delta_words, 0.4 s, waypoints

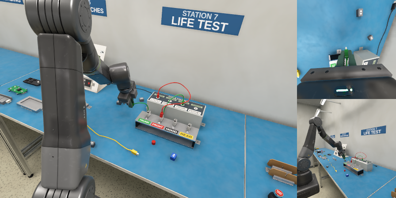R -66 544 727, 15 94 32, 26 -35 90, 11. Base. Camera 1498, 2 57 82, 100 -4 0

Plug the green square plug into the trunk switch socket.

R right 35 up 23 near 37 tipnear 13 cw 10 tipright 15 close 11 B500500500
